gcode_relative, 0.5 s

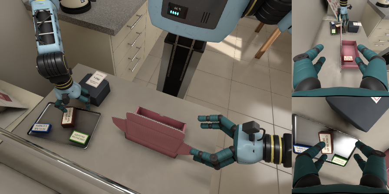R 447 -312 100, -1 0 -100, -52 85 1, 71, tips 19 -43 131, 19 44 131, -19 44 131, -19 -44 131. L 473 147 262, -2 -87 -50, -100 0 3, 80, tips 19 48 131, 19 -48 131, -19 -48 131, -19 48 131. Base. Camera 684 50 666, -56 -17 -81, -37 93 5

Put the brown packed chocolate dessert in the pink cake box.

T1 G91 G1 X19.4 Y-21.9 Z-12.8 A0.1 B0.2 C0.8 S71.0
T2 G91 G1 X0.1 Y-0.3 Z0.0 A0.0 B0.0 C0.0 S80.3
